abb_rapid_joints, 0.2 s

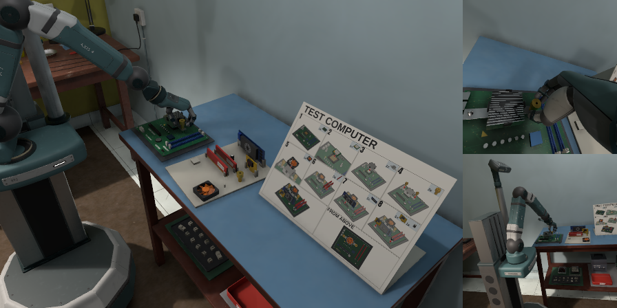R joints -70 18 118 4 21, 221 522 68, -17 16 -97, 60 80 3, 28, tips 15 25 124, 22 68 125, 4 69 125. Torso joints 491. Base. Camera 1206 -12 735, -64 49 -59, 61 79 0
MoveAbsJ [-70.1,17.5,117.9,3.9,21.0], vmax, fine, tool0;
g_MoveTo 28.3;
Set_thumb [15.3,25.3,124.1];
Set_index [21.5,68.4,124.8];
Set_middle [3.9,68.9,125.2];
Set_torso [491.5];
Set_base [0.0,0.0,0.0];

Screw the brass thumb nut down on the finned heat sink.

MoveAbsJ [-71.0,18.3,114.8,8.6,7.3], vmax, fine, tool0;
g_MoveTo 33.7;
Set_thumb [15.4,22.5,124.1];
Set_index [21.5,71.0,124.8];
Set_middle [3.9,71.7,125.2];
